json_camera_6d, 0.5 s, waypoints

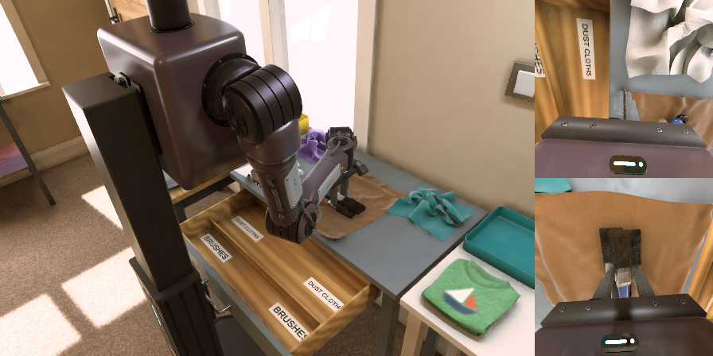R 222 57 1203, 10 80 59, -74 46 -50, 38. L 25 49 1266, 18 75 63, 77 -51 38, 2. Base. Camera 1613, -10 -80 -59
{"right": {"position": [0.222, 0.057, 1.203], "rotation": [0.668, 0.386, -0.636, -0.737, 0.459, -0.496], "gripper": 0.038}, "left": {"position": [0.025, 0.049, 1.266], "rotation": [-0.608, -0.418, 0.675, 0.773, -0.507, 0.382], "gripper": 0.002}, "base": [0.000, 0.000, 0.000]}

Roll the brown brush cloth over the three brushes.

{"right": {"position": [0.217, 0.041, 1.174], "rotation": [0.662, 0.393, -0.638, -0.736, 0.503, -0.454], "gripper": 0.041}, "left": {"position": [0.024, 0.049, 1.266], "rotation": [-0.608, -0.419, 0.675, 0.773, -0.506, 0.382], "gripper": 0.003}, "base": [0.000, 0.000, 0.000]}
